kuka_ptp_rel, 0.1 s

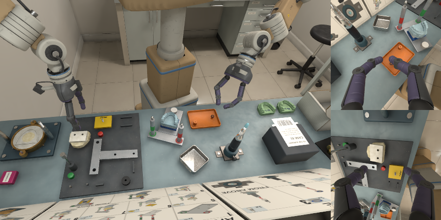R joints 60 86 -112 121 -32 -30 -53, 205 -444 101, 17 1 -99, -94 30 -16, 85, tips 0 -51 146, 0 50 146. L joints 37 30 -78 98 -25 -29 142, 360 30 103, 32 -59 -74, -88 -48 -1, 12, tips 0 15 146, 0 -14 147. Torso joints 709. Base. Camera 677 -377 630, -55 30 -78, 44 90 4

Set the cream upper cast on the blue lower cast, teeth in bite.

R: PTP_REL {A1 2.33, A2 -2.23, A3 -1.80, A4 -1.88, A5 -2.19, A6 -1.07, A7 -7.43}
R: GRIP(85.1)
L: PTP_REL {A1 0.07, A2 0.04, A3 0.05, A4 0.12, A5 -0.14, A6 -0.05, A7 0.13}
L: GRIP(12.3)
